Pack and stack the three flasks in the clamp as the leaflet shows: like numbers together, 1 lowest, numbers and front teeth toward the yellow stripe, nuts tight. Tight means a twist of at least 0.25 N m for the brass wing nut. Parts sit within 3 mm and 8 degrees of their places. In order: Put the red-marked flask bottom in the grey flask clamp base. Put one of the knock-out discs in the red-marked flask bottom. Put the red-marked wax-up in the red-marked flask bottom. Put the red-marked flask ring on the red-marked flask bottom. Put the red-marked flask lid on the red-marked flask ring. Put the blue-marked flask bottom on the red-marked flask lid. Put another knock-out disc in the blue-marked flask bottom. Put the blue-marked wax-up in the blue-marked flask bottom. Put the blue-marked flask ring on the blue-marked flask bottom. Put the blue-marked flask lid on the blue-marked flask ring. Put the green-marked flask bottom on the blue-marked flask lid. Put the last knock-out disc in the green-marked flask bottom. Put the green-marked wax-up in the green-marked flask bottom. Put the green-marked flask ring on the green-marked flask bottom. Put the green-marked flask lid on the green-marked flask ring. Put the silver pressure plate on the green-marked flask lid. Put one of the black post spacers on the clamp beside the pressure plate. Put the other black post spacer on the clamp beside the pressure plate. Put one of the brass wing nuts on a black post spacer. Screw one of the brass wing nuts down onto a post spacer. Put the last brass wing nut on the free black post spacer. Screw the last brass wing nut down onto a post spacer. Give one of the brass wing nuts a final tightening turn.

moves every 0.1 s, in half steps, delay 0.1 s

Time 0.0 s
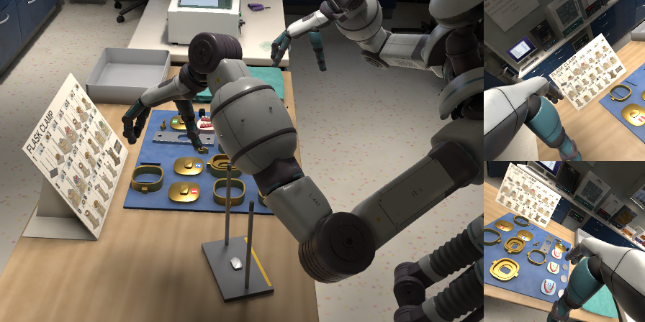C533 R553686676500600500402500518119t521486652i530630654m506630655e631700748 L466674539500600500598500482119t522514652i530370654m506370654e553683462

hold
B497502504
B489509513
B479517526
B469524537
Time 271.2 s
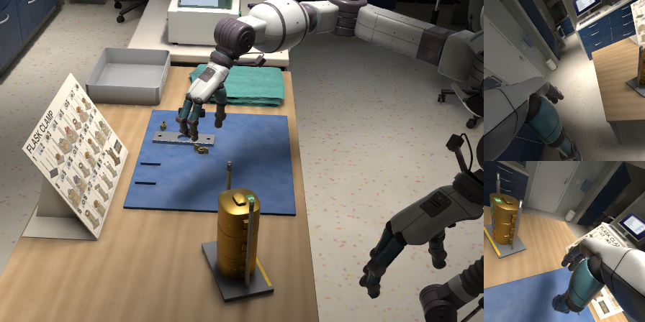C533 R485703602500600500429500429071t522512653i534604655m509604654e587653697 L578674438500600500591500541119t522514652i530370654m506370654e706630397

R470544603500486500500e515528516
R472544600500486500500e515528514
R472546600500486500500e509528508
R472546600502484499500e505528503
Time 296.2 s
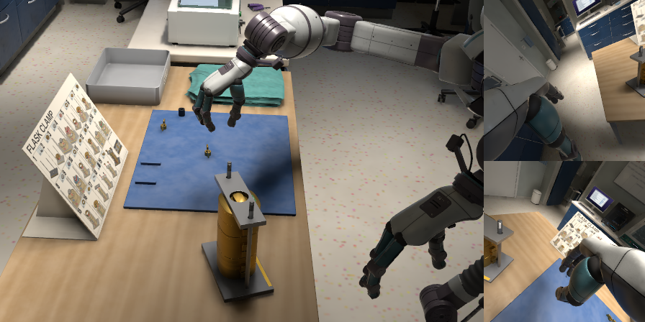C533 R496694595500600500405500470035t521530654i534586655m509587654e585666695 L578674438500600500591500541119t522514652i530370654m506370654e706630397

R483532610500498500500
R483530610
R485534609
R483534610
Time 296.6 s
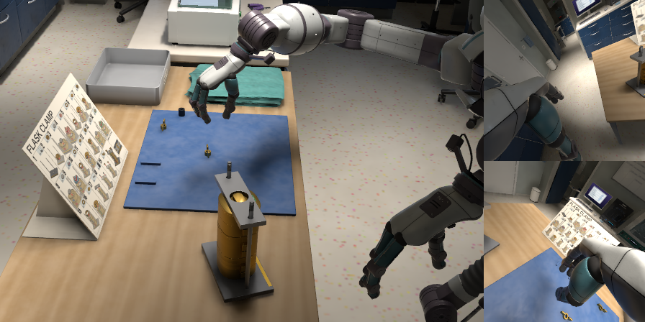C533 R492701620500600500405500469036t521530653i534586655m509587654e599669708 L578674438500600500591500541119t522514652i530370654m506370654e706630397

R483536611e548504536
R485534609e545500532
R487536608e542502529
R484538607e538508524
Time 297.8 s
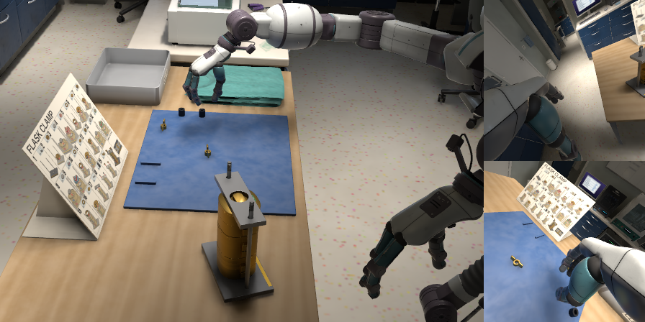C533 R481723687500600500405500468036t521530653i534586655m509587654e616673719 L578674438500600500591500541119t522514652i530370654m506370654e706630397

R484542599
R488550585
R492548557
R496538528
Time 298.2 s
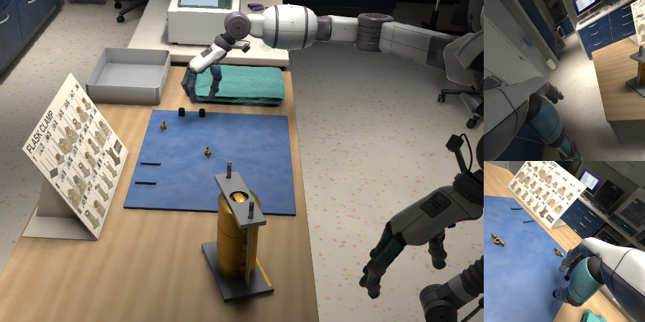C533 R478732706500600500405500468036t521530653i534586655m509587654e614676718 L578674438500600500591500541119t522514652i530370654m506370654e706630396

R498520507
hold
hold
hold
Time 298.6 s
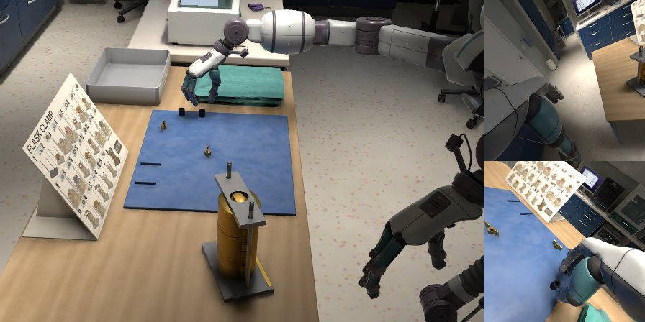C533 R478736709500600500405500468036t521530653i534586655m509587654e614677717 L578674438500600500591500541119t522514652i530370654m506370654e705630396

hold
R499514498
R498528494500498500500
R498540494
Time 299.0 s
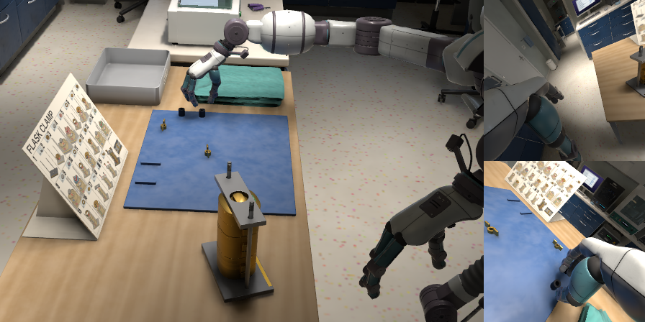C533 R478737708500600500405500468036t521530653i534586655m509587654e614677717 L578674438500600500591500541119t522514652i530370654m506370654e705630396

R499540496
R500538500
R500528500
R501516502
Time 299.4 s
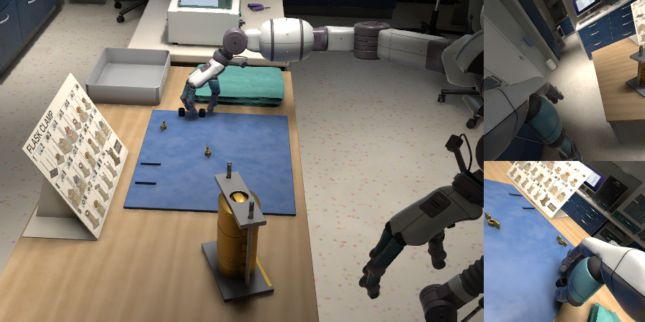C533 R478745707500600500406500467036t521530653i534586655m509587654e613680716 L578674438500600500591500541119t522514652i530370654m506370654e705630396

hold
R500500500
hold
Rt500502500i500497500m500498500
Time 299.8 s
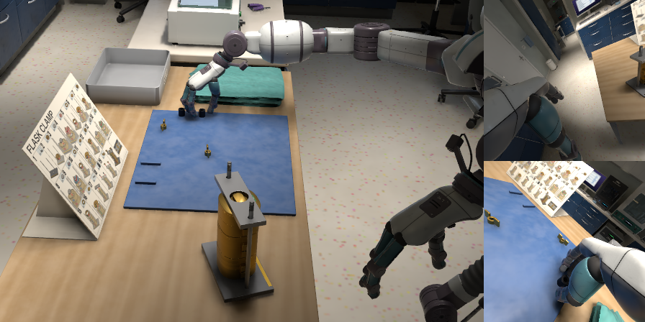C533 R478746707500600500406500467036t521530653i534586655m509587654e613681716 L578674438500600500591500541119t522514652i530370654m506370654e705630396

Rt500506500i500494500m500495500
Rt500509500i500491500m500492500
Rt500511500i500489500m500490500
Rt500510500i500494500m500489500
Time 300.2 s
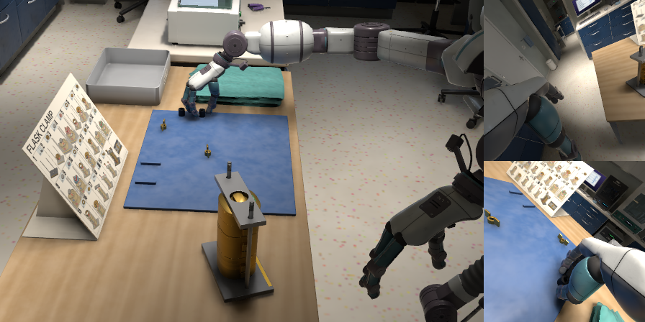C533 R478746707500600500406500467020t521538654i534578655m509579655e613681716 L578674438500600500591500541119t522514652i530370654m506370654e705630396

Rt500504500i500494500m500495500
Rt500502499i499497499m500499499
Rt501508497i499495498m500498498
Rt501512496i499494498m500496498
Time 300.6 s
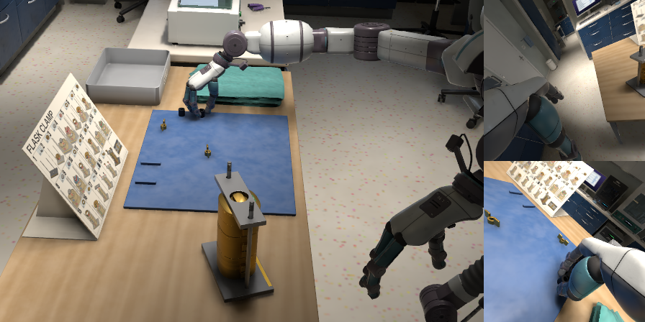C533 R478746707500600500406500467015t521539654i534574655m509576655e613681716 L578674438500600500591500541119t522514652i530370654m506370654e705630396

Ri499495498m500496498
Rt501511497i499494498m500494498
Ri499493498
hold
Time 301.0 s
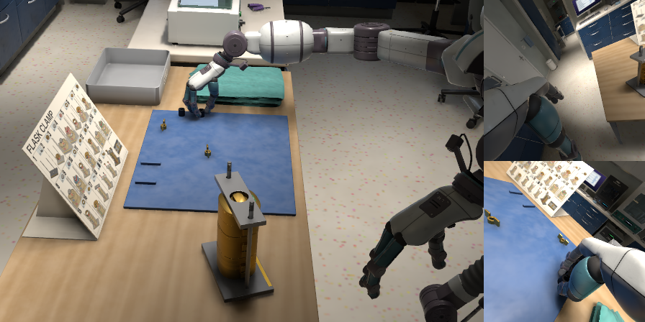C533 R478746707500600500406500467013t521541653i534574655m509576654e613681716 L578674438500600500591500541119t522514652i530370654m506370654e705630396

R500498500t501511497
R501482498
R503462489
R507438467t501512497e510472512
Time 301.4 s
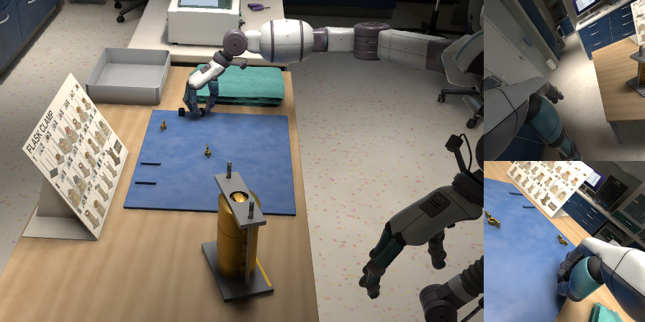C533 R478743707500600500406500467013t521541653i534574655m509575654e614680717 L578674438500600500591500541119t522514652i530370654m506370654e705630396

R511428440e510468514
R515430416t502514496i498493498m499494497e510474512
R517444403t502515495i498492497m499493497e509480508
R517454397t502516495e501484504
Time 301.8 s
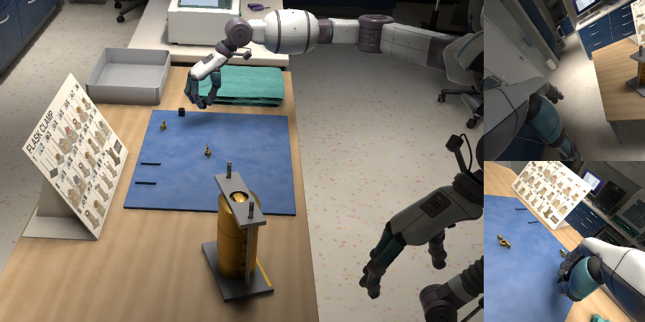C533 R481730692500600501405500467012t521542653i534574655m509575654e616675719 L578674438500600500591500541119t522514652i530370654m506370654e705630396

R518456394i498491497m500493497e496484501
R518458392
R518456394
R518456394
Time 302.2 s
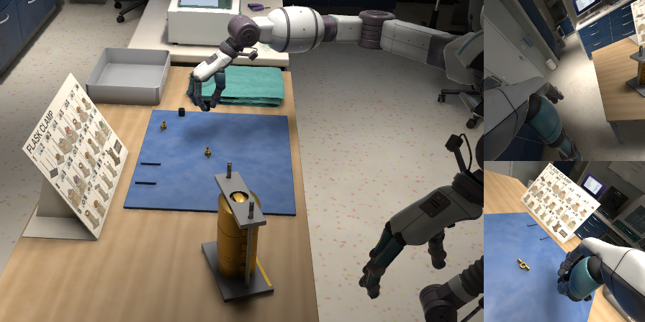C533 R484722673499600501405500467012t521542653i534574655m509575654e616672719 L578674438500600500591500541119t522514652i530370654m506370654e705630396

R520458394
R518458392e473490485
R518458394e468486483
R518458394499500498500
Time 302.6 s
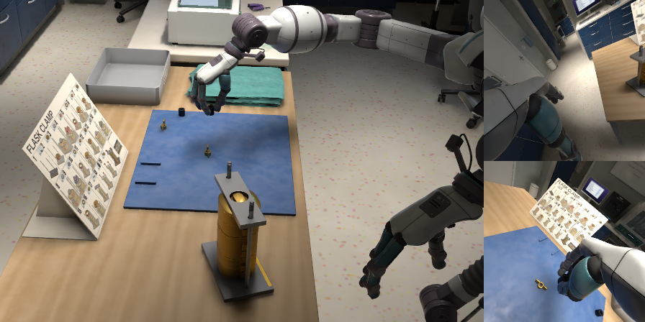C533 R489712648499600500405500467012t521542653i534574655m509575654e610670716 L578674438500600500591500541119t522514652i530370654m506370654e705630396

R520460392
R518460392
R520462392
R520462392e452488464
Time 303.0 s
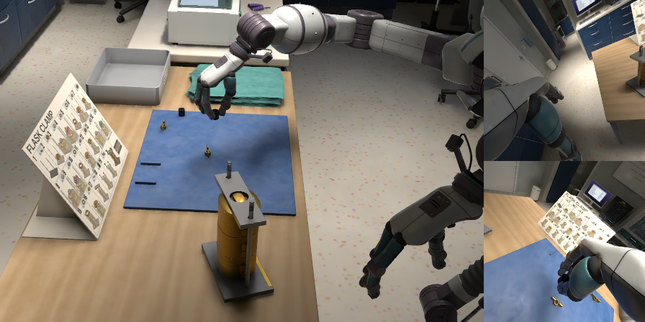C533 R493704626500600500405500468012t521542653i534574655m509575654e602670710 L578674438500600500591500541119t522514652i530370654m506370654e705630396

R520462392e451484462
R520462392e448484457
R520464392e446486453
R518462392
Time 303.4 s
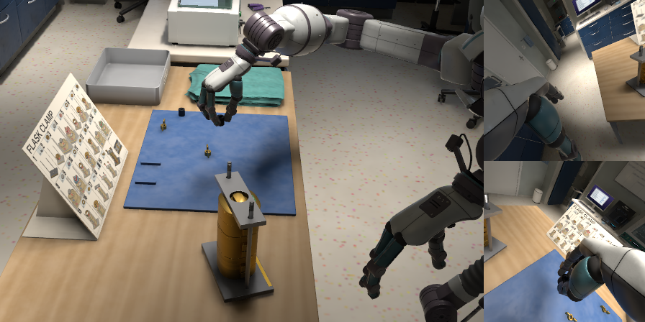C533 R497697604500600500405500468012t521542653i534574655m509575654e591667701 L578674438500600500591500541119t522514652i530370654m506370654e705630396

R520460392
R520462392
R520464392e445480435
R520466392e446478431
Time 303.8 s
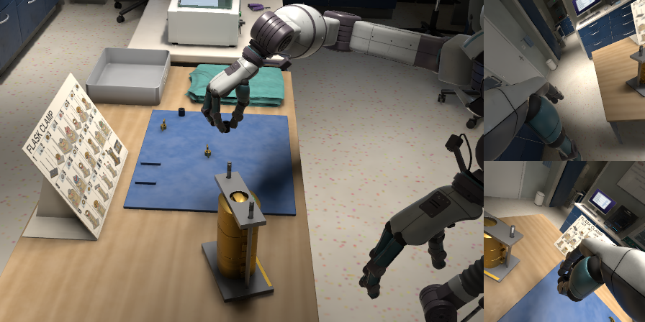C533 R501689582500600500405500468012t521542653i534574655m509575654e580664689 L578674438500600500591500541119t522514652i530370654m506370654e705630396

R521466389e447476426
R521472389e447480420
R519470390e451478419
R517474397e454480418
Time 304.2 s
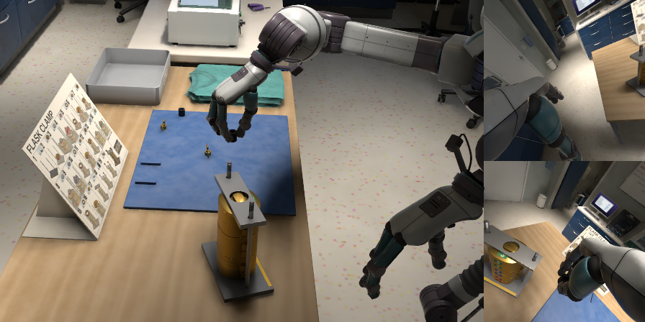C533 R505683560500600500405500468012t521542653i534574655m509575654e569659673 L578674438500600500591500541119t522514652i530370654m506370654e705630396

R517476403e462480424
R516480407e467482424
R516476407e468480422
R519480403e468482416
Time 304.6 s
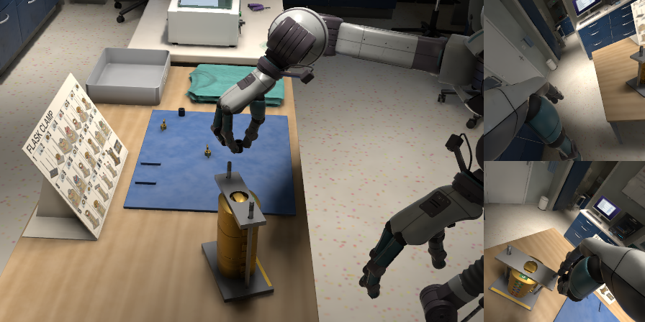C533 R509678540500600500405500467012t521542653i534574655m509575654e562655657 L578674438500600500591500541119t522514652i530370654m506370654e705630396

R518476394e471478409
R519476388e475474401
R519480388e479474396
R516492393e484484405
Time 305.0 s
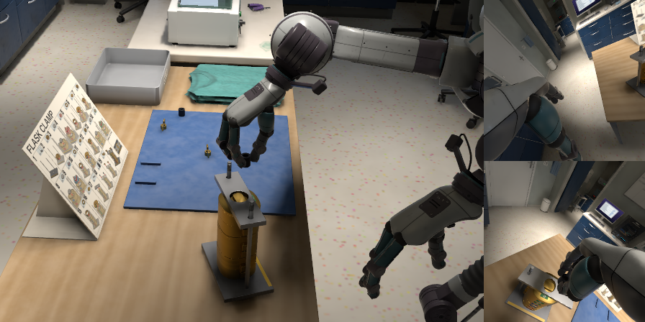C533 R512674521500600500405500468012t521542653i534574655m509575654e557651642 L578674438500600500591500541119t522514652i530370654m506370654e705630396

R515504404e488492412
R510518434e493504442
R506520465
R502518491
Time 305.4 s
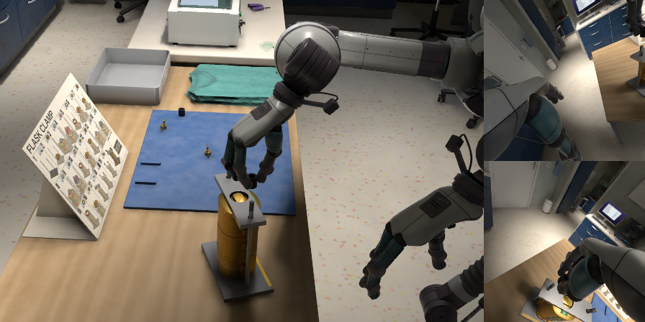C533 R515676503500600501405500468012t521542653i534574655m509575654e555650623 L578674437500600500591500541119t522514652i530370654m506370654e705630396

hold
hold
hold
R499502498
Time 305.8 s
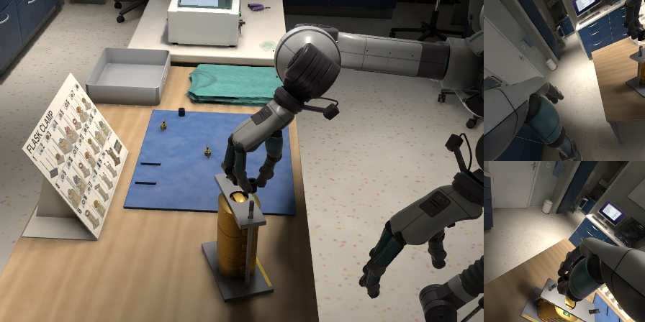C533 R515677503500600500405500467012t521542653i534574655m509575654e555650623 L578674438500600500591500541119t522514652i530370654m506370654e705630397

hold
R500500500
hold
hold
hold
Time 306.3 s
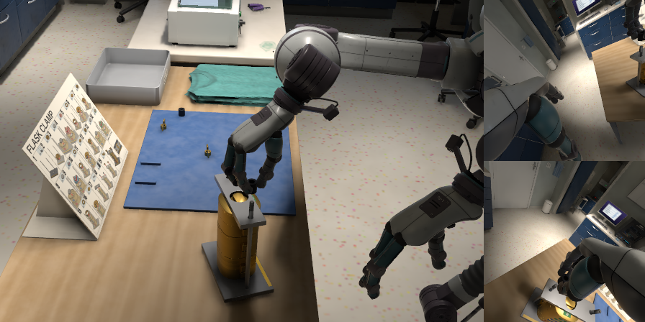C533 R515677503500600500405500467012t521542653i534574655m509575654e555650623 L578674438500600500591500541119t522514652i530370654m506370654e705630396

R500502500
R500506500
R500510500
R502510501
R502510501
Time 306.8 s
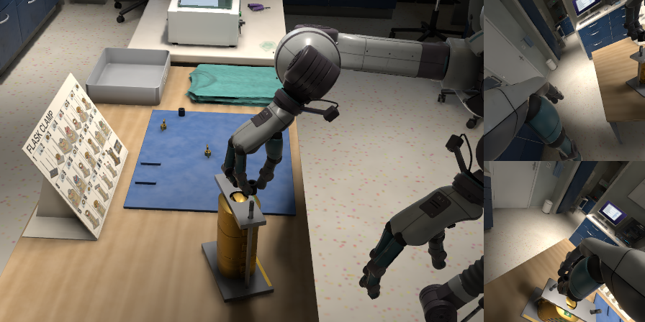C533 R515678503500600500405500467012t521542653i534574655m509575654e555651623 L578674438500600500591500541119t522514652i530370654m506370654e705630396

R500510500
R500512500
R500512500
R500512500
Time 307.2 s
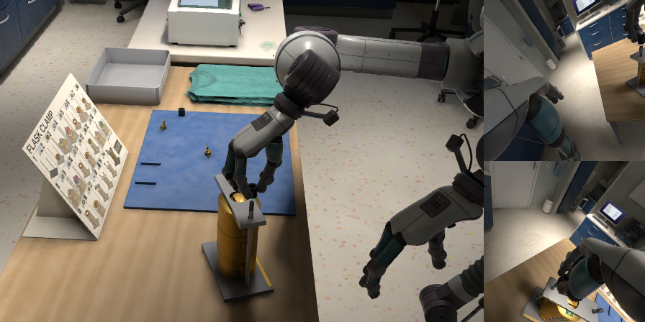C533 R515680503500600500405500467012t521542653i534574655m509575654e555653624 L578674438500600500591500541119t522514652i530370654m506370654e705630397

R500510500
R500510500
R500512500
R500512500
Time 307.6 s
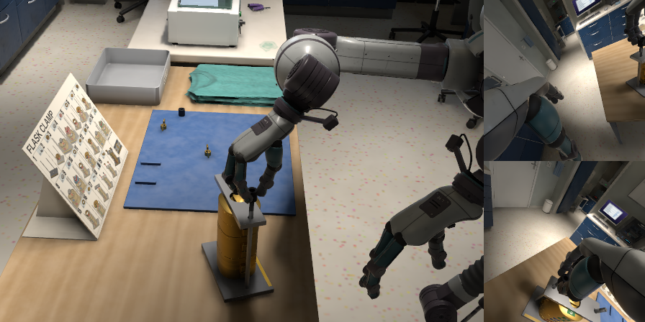C533 R515683503500600500405500467012t521542653i534574655m509575654e555654624 L578674438500600500591500541119t522514652i530370654m506370654e705630396

R500512500
R500512500
R500512500
R500512500
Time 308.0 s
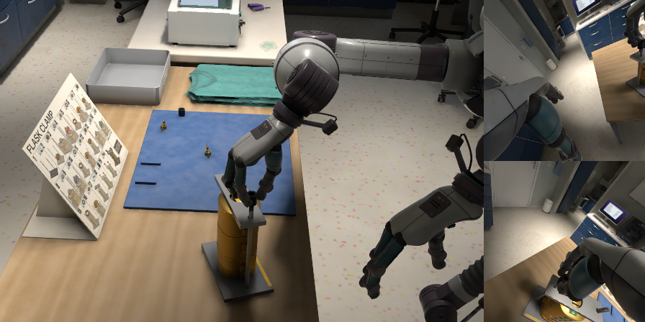C533 R515686503500600500405500467012t521542653i534574655m509575654e555656624 L578674438500600500591500541119t522514652i530370654m506370654e705630396

R500512500
R500512500
R500510500e501500502
R500510500e501498502
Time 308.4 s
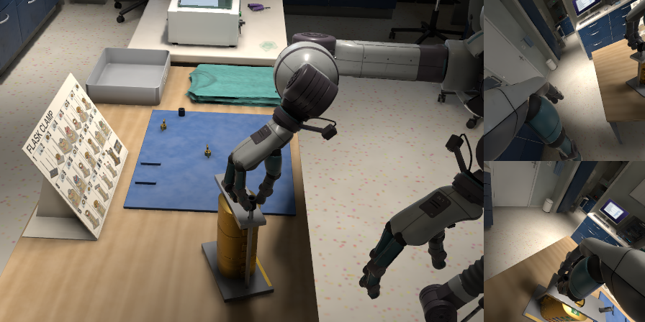C533 R515688503500600500405500467012t521542653i534574655m509575654e555657624 L578674438500600500591500541119t522514652i530370654m506370654e705630396

R500510500
R500512500
R498512501
R498512501
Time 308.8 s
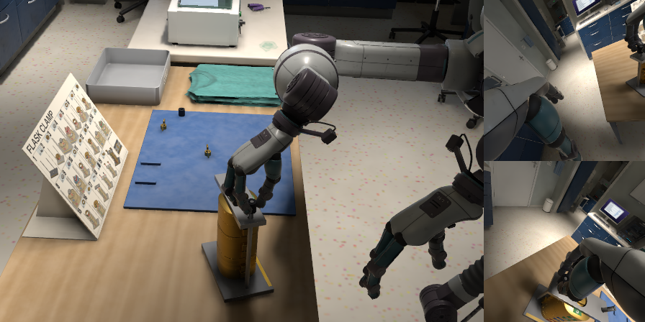C533 R515690503500600500405500467012t521542653i534574655m509575654e555658625 L578674438500600500591500541119t522514652i530370654m506370654e705630396

R500512500
R500512500
R500512500
R500512500
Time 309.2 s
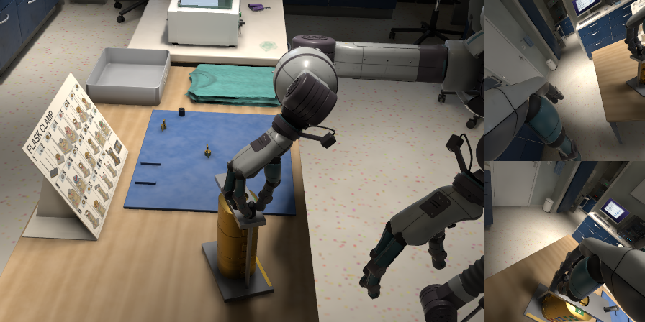C533 R515693503500600500405500467012t521542653i534574655m509575654e555660625 L578674438500600500591500541119t522514652i530370654m506370654e705630396

R500512500
R498510501
hold
R500500500
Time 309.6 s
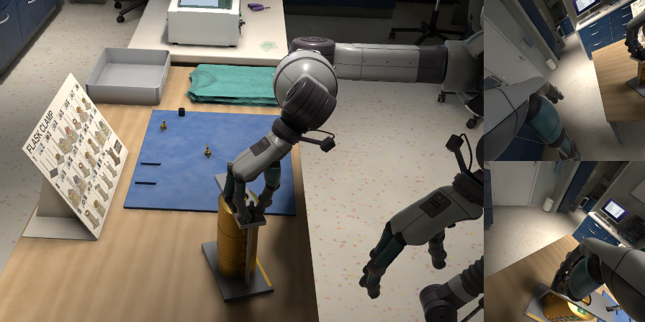C533 R515694503500600500405500467012t521542653i534574655m509575654e555660625 L578674438500600500591500541119t522514652i530370654m506370654e705630396

hold
hold
hold
hold
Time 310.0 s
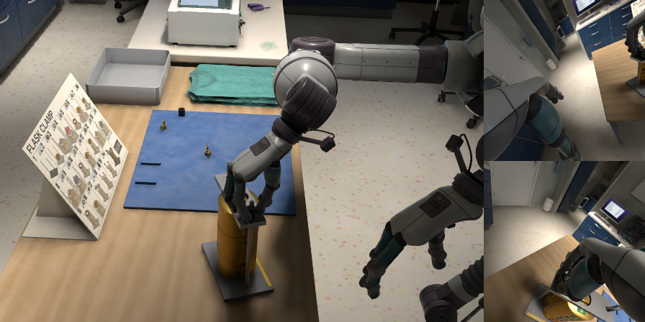C533 R515694503500600500405500467012t521542653i534574655m509575654e555660625 L578674438500600500591500541119t522514652i530370654m506370654e705630396

hold
Rt501508498i499494498m500496499
Rt500501500i500499500m500499500
Rt500499500i500501500m500501500
hold
Rt500500499i500501500m500501500
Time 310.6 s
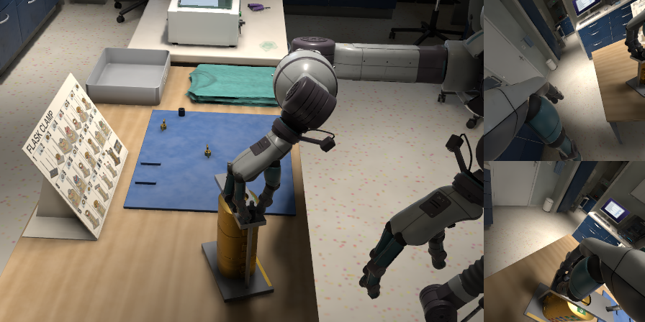C533 R515694503500600500405500467015t521540653i534575655m509576654e555660625 L578674438500600500591500541119t522514652i530370654m506370654e705630396

Rt500499500i500501500m500501500
Rt500496500i500505500m500505500
Rt500493500i499509499m500508500
Rt500495500i499507500
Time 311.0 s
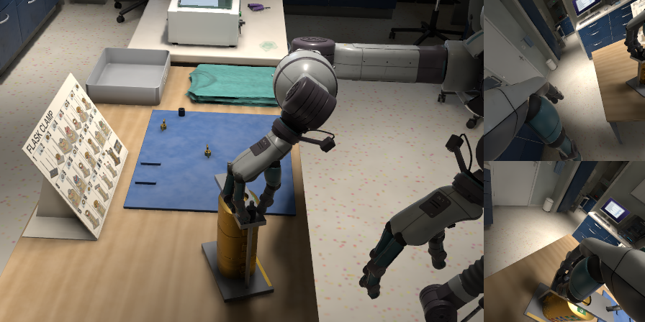C533 R515694503500600500405500467020t521538653i534578655m509579654e555660625 L578674438500600500591500541119t522514652i530370654m506370654e705630396

Ri500503500m500503500
R498492501m500499500
R500476500
R500458500
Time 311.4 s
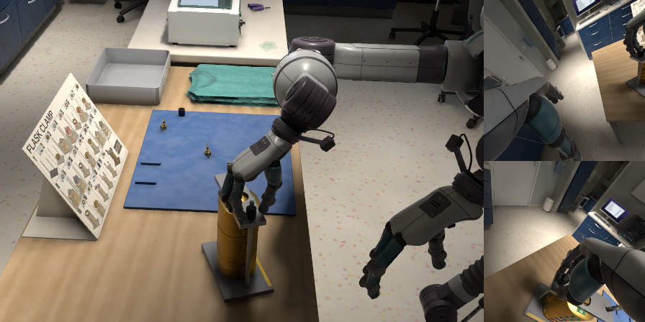C533 R515692503500600500405500467029t521533653i534583655m509583654e555660625 L578674438500600500591500541119t522514652i530370654m506370654e705630396

R502450499
R500456500
R500476500
hold
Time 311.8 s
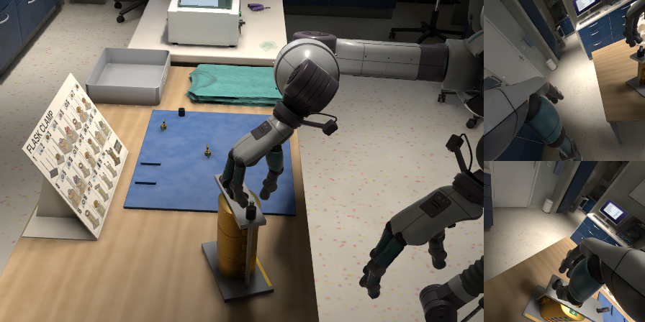C533 R515684503500600500405500467029t521533653i534583655m509582654e555656624 L578674438500600500591500541119t522514652i530370654m506370654e705630396

hold
hold
hold
R495490518t500498500i500501500m500502500
R487480541t500496500i500503500m500504500e504488534
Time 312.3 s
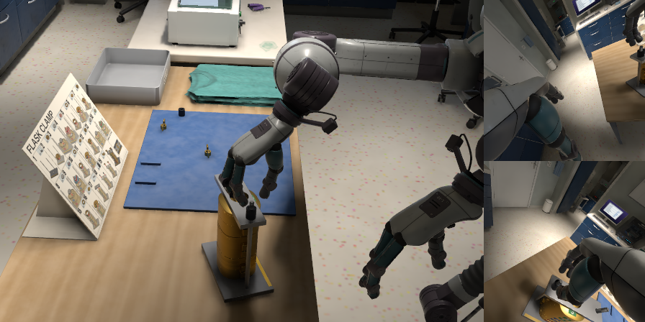C533 R515684503500600500405500467029t521533653i534583655m509582654e555655625 L578674438500600500591500541119t522514652i530370654m506370654e705630396

R479478569e508488560
R474482589e511496578
R468490603i500501500e515504585
R467490606e518506589
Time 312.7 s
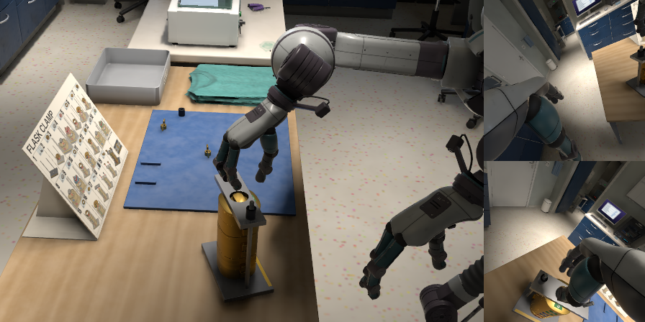C533 R511680518500600500405500467036t521530653i534585655m509586654e557655640 L578674438500600500591500541119t522514652i530370654m506370654e706630397

R468494602e521506584
R472504596e524512579
R474502589e526508574
R476508587e527510569
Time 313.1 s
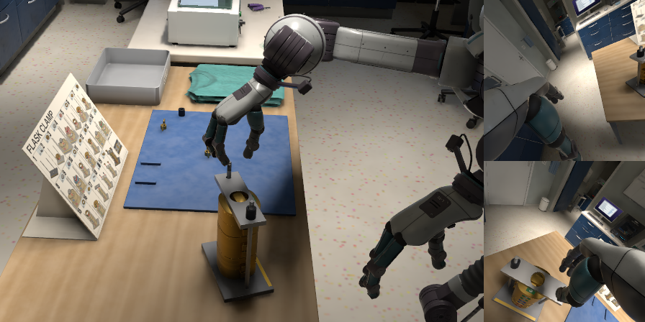C533 R504679538500600500405500467036t521530653i534586655m509586654e561656656 L578674438500600500591500541119t522514652i530370654m506370654e706630397

R475516591e526516567
R472516596500502500500e531516570
R472522602e537518575
R471522607e541516575
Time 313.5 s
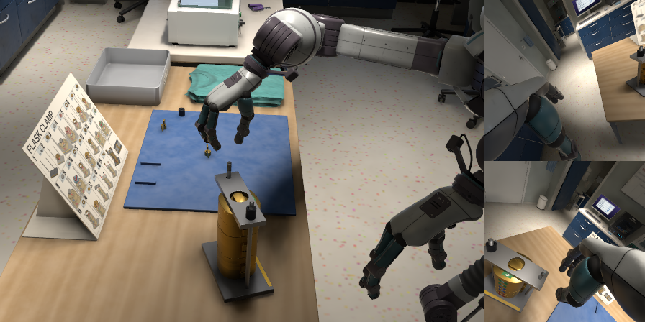C533 R500682555500600500405500468036t521530653i534586655m509586654e566659667 L578674438500600500591500541119t522514652i530370654m506370654e706630397

R474532608e543522573
R474532608e543520566
R473532606e547518567
R471532607
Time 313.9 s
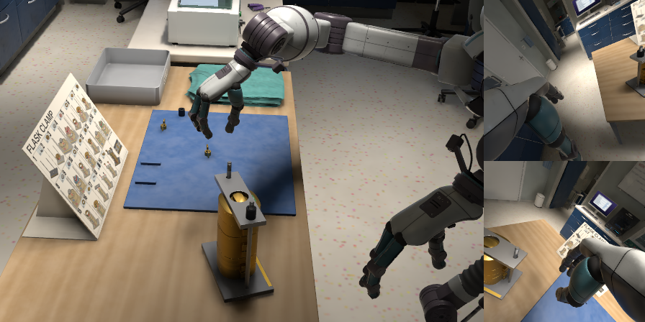C533 R494688576500600500405500468036t521530653i534586655m509586654e575663682 L578674438500600500591500541119t522514652i530370654m506370654e706630397

R473536606
R473536606
R473534606e547512551
R474534608e545508547
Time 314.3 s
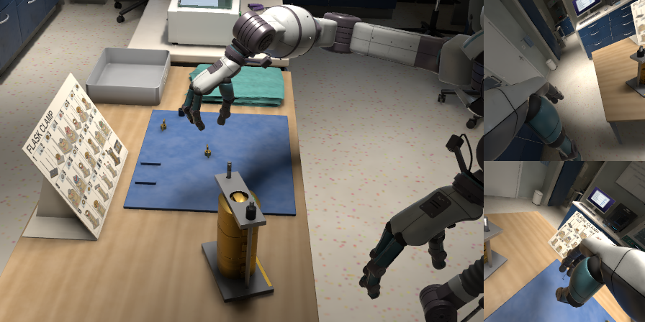C533 R488696601500600500405500468036t521530653i534586655m509586654e586667696 L578674438500600500591500541119t522514652i530370654m506370654e706630397

R476534607e542508542
R475534606e541510538
R473532606
R471532607
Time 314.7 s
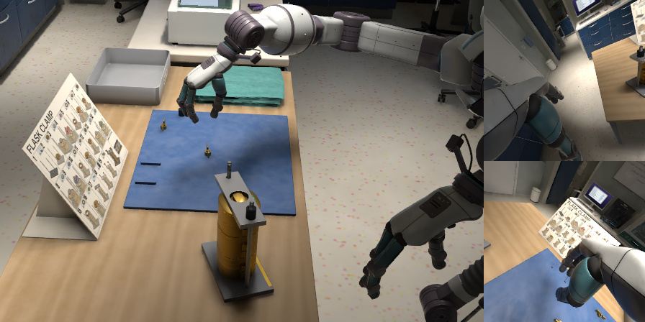C533 R483702620500600500405500468036t521530653i534586655m509586654e593669703 L578674438500600500591500541119t522514652i530370654m506370654e706630397

R473536606
R473534606
R476534607e525504520
R475534606e522502516
